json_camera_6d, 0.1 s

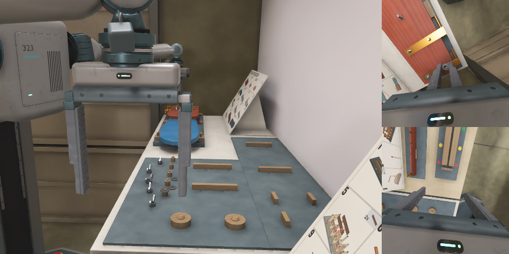R -81 80 433, -1 97 24, -100 -2 2, 128. L -77 -152 1682, -1 97 24, -93 -10 36, 21. Base. Camera 360, 2 -97 -24
{"right": {"position": [-0.081, 0.080, 0.433], "rotation": [-0.027, 0.239, -0.971, -1.000, -0.020, 0.022], "gripper": 0.128}, "left": {"position": [-0.077, -0.152, 1.682], "rotation": [-0.375, 0.218, -0.901, -0.927, -0.104, 0.360], "gripper": 0.021}, "base": [0.000, 0.000, 0.000]}

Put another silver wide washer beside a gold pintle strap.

{"right": {"position": [-0.081, 0.080, 0.433], "rotation": [-0.027, 0.239, -0.971, -1.000, -0.020, 0.022], "gripper": 0.128}, "left": {"position": [-0.077, -0.154, 1.684], "rotation": [-0.375, 0.222, -0.900, -0.927, -0.107, 0.360], "gripper": 0.000}, "base": [0.000, 0.000, 0.000]}
